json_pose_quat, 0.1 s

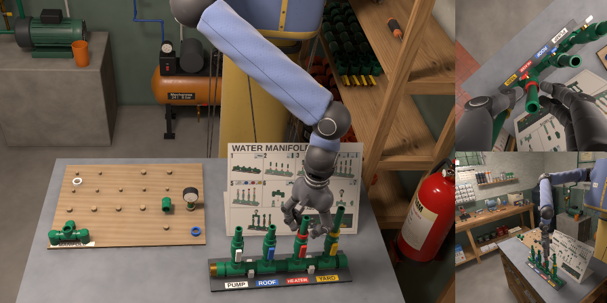R 868 147 1029, 1 1 -100, -56 -83 -1, 30, tips 0 -27 177, 15 26 178, -15 25 178. Base. Camera 1747 -44 2092, -73 -3 -68, -8 100 5
{"arm": {"position": [0.868, 0.147, 1.029], "rotation": [0.005, -0.956, 0.295, -0.003], "gripper": 0.030, "thumb": [0.000, -0.027, 0.177], "index": [0.015, 0.026, 0.178], "middle": [-0.015, 0.025, 0.178]}, "base": [0.000, 0.000, 0.000]}

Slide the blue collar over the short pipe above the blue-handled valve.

{"arm": {"position": [0.868, 0.147, 1.059], "gripper": 0.049, "thumb": [0.000, -0.036, 0.177], "index": [0.015, 0.035, 0.178], "middle": [-0.015, 0.035, 0.178]}}
